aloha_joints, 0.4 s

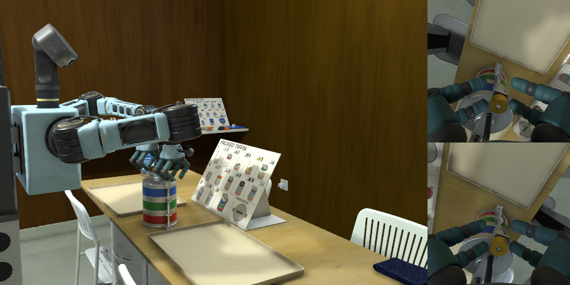R joints 102 31 -98 106 -81 86 52, 430 -69 177, 0 0 -100, -93 -38 0, 30, tips 19 -23 109, 19 23 109, -19 23 109, -19 -23 109. L joints 105 41 -101 113 -80 85 92, 421 119 177, 0 0 -100, 93 37 0, 30, tips 19 23 109, 19 -23 109, -19 -23 108, -19 23 109. Torso joints 628. Base. Camera -167 -1255 524, 54 83 -16, 84 -54 1
[1.832, 0.717, -1.757, 1.971, -1.401, 1.483, 1.605, 0.27, 0.019, 0.023, 0.109, 0.019, -0.023, 0.109, -0.019, -0.023, 0.108, -0.019, 0.023, 0.109, 1.784, 0.542, -1.705, 1.846, -1.406, 1.496, 0.901, 0.27, 0.019, -0.023, 0.109, 0.019, 0.023, 0.109, -0.019, 0.023, 0.109, -0.019, -0.023, 0.109, 0.628, 0.000, 0.000, 0.000]

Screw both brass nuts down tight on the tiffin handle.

[1.863, 0.708, -1.788, 1.994, -1.384, 1.460, 2.050, 0.27, 0.019, 0.023, 0.109, 0.019, -0.023, 0.109, -0.019, -0.023, 0.109, -0.019, 0.023, 0.108, 1.762, 0.523, -1.686, 1.813, -1.421, 1.510, 0.469, 0.28, 0.019, -0.023, 0.109, 0.019, 0.024, 0.109, -0.019, 0.023, 0.109, -0.019, -0.023, 0.109, 0.629, 0.000, 0.000, 0.000]
